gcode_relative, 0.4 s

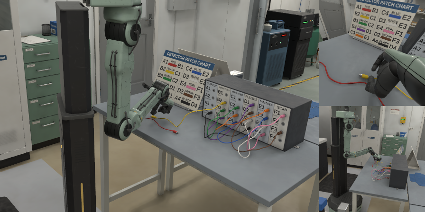R 358 349 37, -22 34 -91, 85 53 -1, 8, tips 22 37 128, 24 76 131, 8 52 90, -13 48 80. Base. Camera -266 -1411 831, 32 87 -37, 95 -32 4

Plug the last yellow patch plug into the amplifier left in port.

G91 G1 X-11.0 Y15.4 Z-30.5 A0.5 B-0.1 C0.8 S8.7
